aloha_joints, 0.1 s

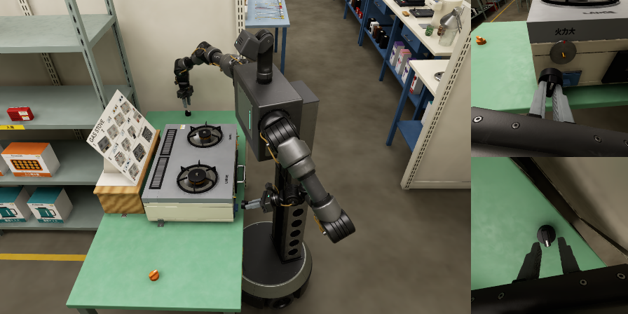R joints 76 78 -122 51 -49 24 -58, 302 -793 925, 0 0 -100, -75 -67 0, 28. L joints -27 45 -85 131 66 0 -18, 178 183 948, 85 -34 -40, -45 -86 -22, 12. Torso joints 886. Base. Camera 467 1164 2120, -18 -74 -65, -96 27 -4
[-0.476, 0.793, -1.478, 2.288, 1.160, 0.001, -0.322, 0.11, 1.324, 1.357, -2.136, 0.894, -0.859, 0.421, -1.017, 0.25, 0.886, 0.000, 0.000, 0.000]

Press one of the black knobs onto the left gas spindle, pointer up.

[-0.518, 0.674, -1.474, 2.287, 1.192, 0.071, -0.207, 0.00, 1.324, 1.357, -2.136, 0.893, -0.859, 0.421, -1.017, 0.25, 0.886, 0.000, 0.000, -0.001]
